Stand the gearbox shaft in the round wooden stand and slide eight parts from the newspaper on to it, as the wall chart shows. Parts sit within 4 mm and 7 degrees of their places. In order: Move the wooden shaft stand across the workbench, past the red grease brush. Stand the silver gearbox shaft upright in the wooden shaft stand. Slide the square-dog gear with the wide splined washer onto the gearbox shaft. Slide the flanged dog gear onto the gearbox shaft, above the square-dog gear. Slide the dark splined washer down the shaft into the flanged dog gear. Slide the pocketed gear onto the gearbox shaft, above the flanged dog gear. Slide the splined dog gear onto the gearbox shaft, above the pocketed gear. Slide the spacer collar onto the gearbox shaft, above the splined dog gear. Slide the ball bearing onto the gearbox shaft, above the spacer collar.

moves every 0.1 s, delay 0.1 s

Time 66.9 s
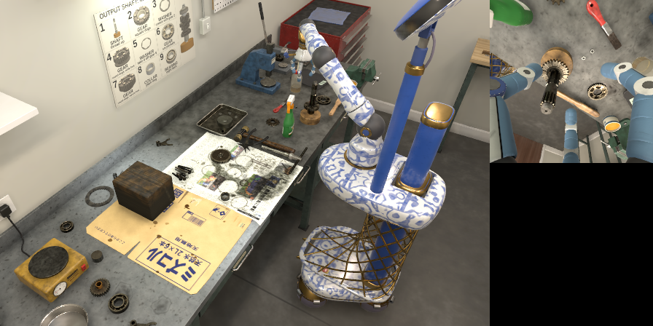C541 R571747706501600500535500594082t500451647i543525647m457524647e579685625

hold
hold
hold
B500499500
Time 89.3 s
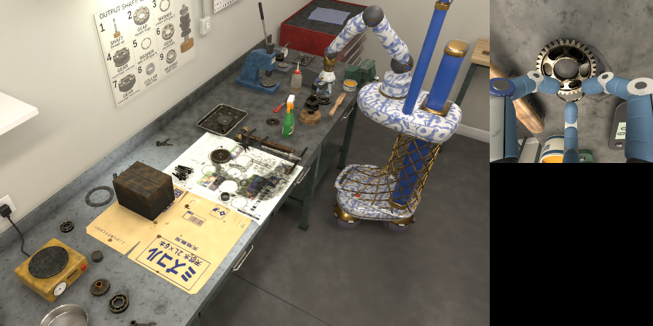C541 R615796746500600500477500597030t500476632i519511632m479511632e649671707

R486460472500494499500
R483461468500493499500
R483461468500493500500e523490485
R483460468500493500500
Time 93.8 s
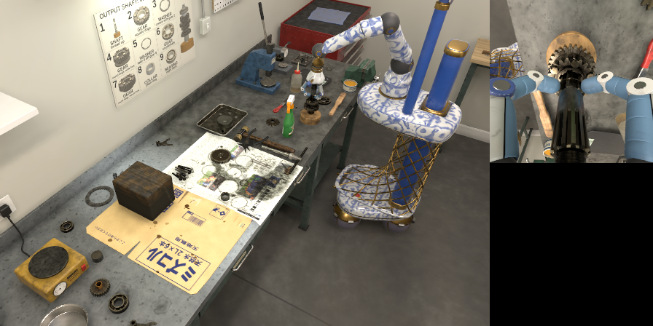C541 R588773697500600500450500587031t500476634i519511634m479511632e659671684

Rt500453510i542524509m455527509
Rt500464501
Rt500480497i516509498m485509497
Ri509505498
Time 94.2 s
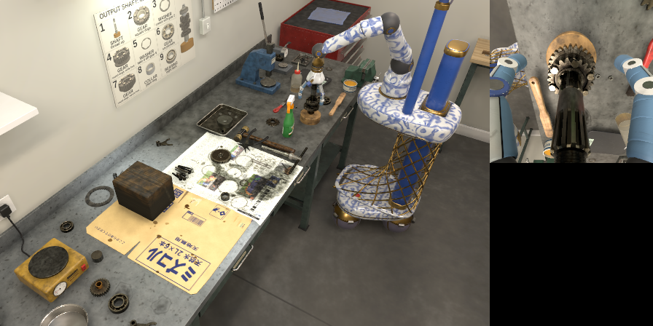C541 R588773697500600500450500587137t500423648i564537649m432539648e659671684

Ri506503498
R500497500t500505500i500500499m502499500
R500485500t500511500i493496499m507496500e505496500
R501470500t500513500i490495500m510494500e510492502
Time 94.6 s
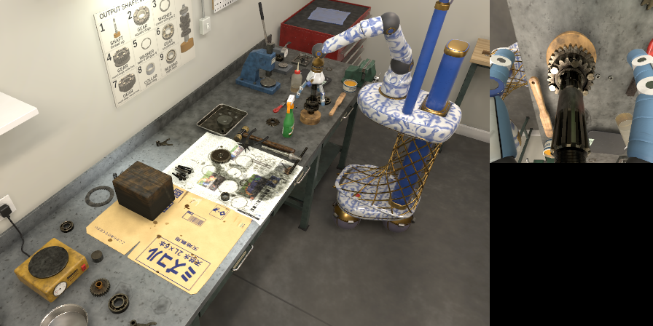C541 R588772697500600500450500587142t500420647i570540647m430540647e659671684

R501457500t500510499i491495499m509495499
R501450501t500506500i491495500m509495500
R502448505500501499500t500504500i491494500m510495500
R505455509500502499500t500504500i496498500m504498500
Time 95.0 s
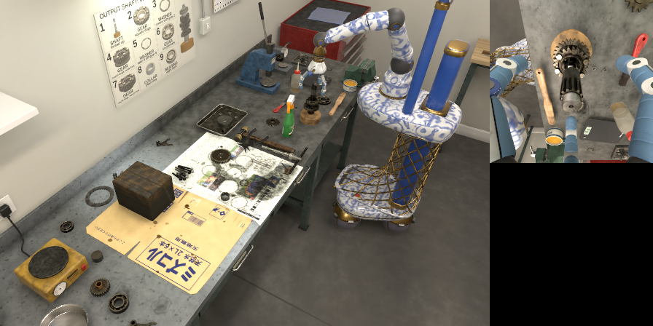C541 R589753697499600500450500587114t500435647i556532647m444532647e667664688

R511481521500505499500t500506500i496498500m504498500
R517510532500508500500t500497500
R519530536500509500500t500500501i492495500m508495500e503497506
R518538533500509500500t500502500i499499500m501499500
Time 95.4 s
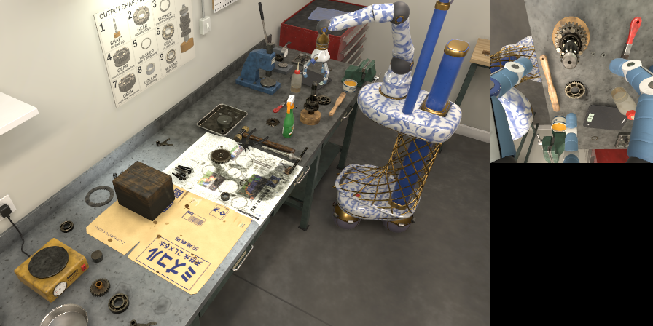C541 R593747705500600500456500590105t500438647i551530647m448530647e670661693

R517540531501510500500t500502500i500499500m501500500
R517540532501510500500t500504499i502501500m498501500
R517540533500510500500
R517540532500509500500
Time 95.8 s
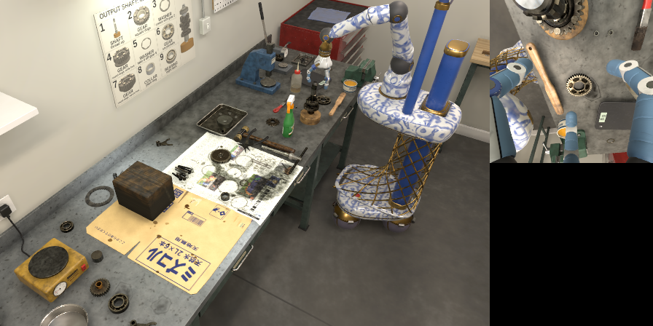C541 R602766720500600500471500596100t500441647i549528647m451528647e666663695

R517539532500509500500
R517539531500510500500
R517539532500510500500
R517538531501509500500
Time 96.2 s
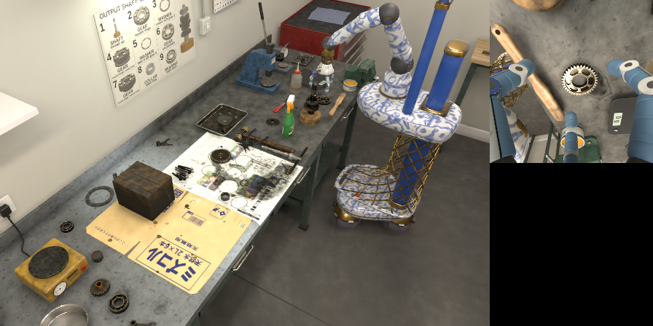C541 R608781732500600499483501599099t500442646i550528647m450529647e660665697

R514532526501507500500
R510524519500506500500
R506513510
hold
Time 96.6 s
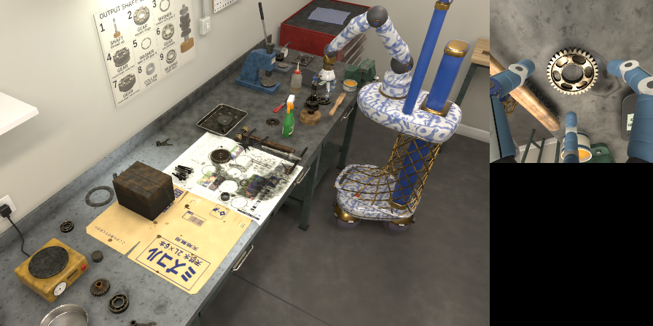C541 R615795744501600500495501600099t500442646i550528647m450529647e649671704

hold
hold
hold
hold
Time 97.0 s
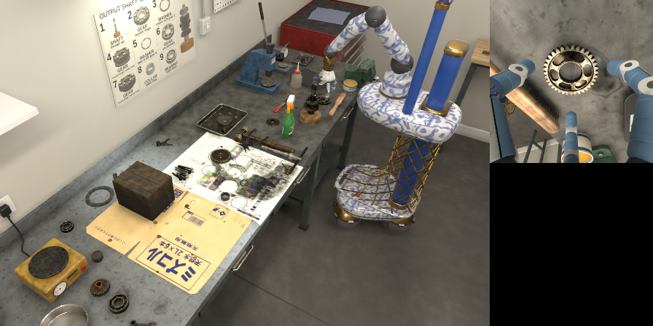C541 R615796744500600500495500600099t500442646i550528647m450529647e649671704

hold
R499500500
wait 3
R500510500e493506499
R500520500t500503500i498499500m502499500e486511501
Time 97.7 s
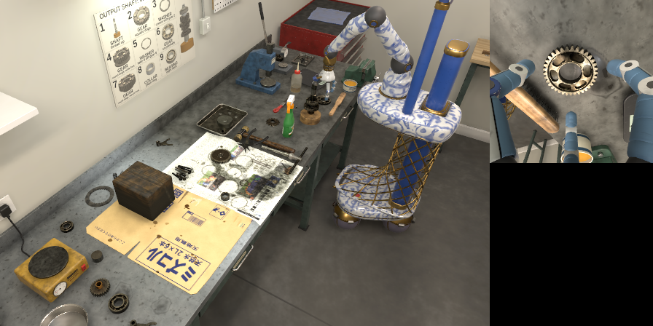C541 R615796744500600500495500600099t500442646i550528647m450529647e649671704

R500524500t500505500i496498500m504498500
R500520500
R501512500t500503500m503498500
R500504499t500501500i496498500m504498500
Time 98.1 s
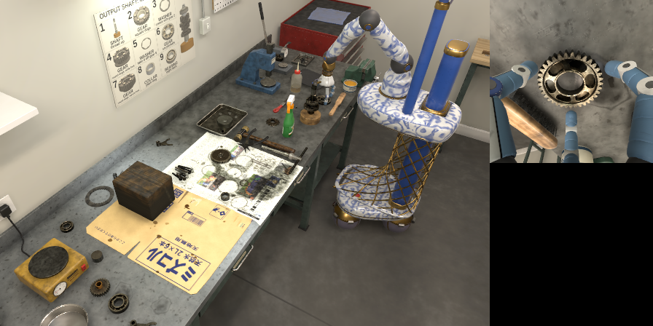C541 R615804744501600500495500600092t500446646i547527647m453527647e643676705

Rt500499500i499499500m501499500
Rt500503500i497498500m503499500
Rt500505500i496498500m504498500
Rt500505500i496498500
Rt500499500i496498500m500500499
Rt500505500i494497499m506496499
